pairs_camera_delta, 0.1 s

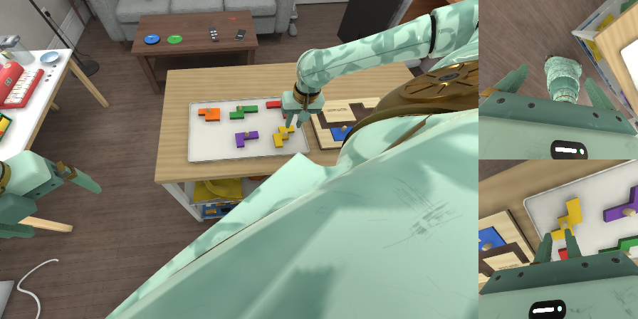R 179 -118 641, 0 47 88, -100 2 -1, 26. L -323 88 352, 0 47 88, 75 -58 31, 110. Head -41 62. Camera 589, 0 -47 -88

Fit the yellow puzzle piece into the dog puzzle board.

R: position x=-16 y=+5 z=+7 rotation rx=+0.1 ry=-0.2 rz=+0.1 | L: position x=+0 y=+0 z=+0 rotation rx=+0.0 ry=+0.0 rz=-0.1
